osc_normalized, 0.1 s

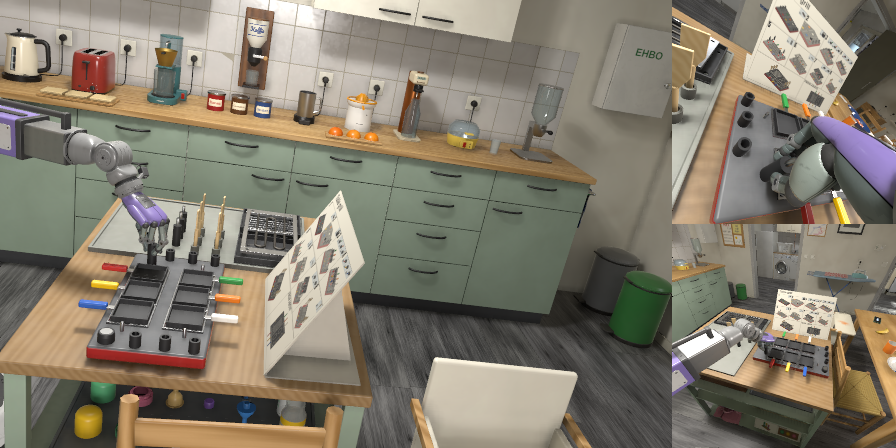R 602 -419 940, 2 -1 -100, 71 -71 2, 14, tips 14 32 122, 24 61 123, 6 62 122, -8 28 65, -17 31 56. Base. Camera 460 -1836 1580, 36 87 -34, 93 -32 17

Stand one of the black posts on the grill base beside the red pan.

[0.000, 0.000, 0.000, 0.000, 0.000, 0.000, 0.64, 0.000, -0.007, 0.000, 0.001, 0.018, 0.001, 0.000, 0.000, 0.000, 0.000, 0.007, -0.002, -0.001, 0.010, -0.001, 0.000, 0.000, 0.000]
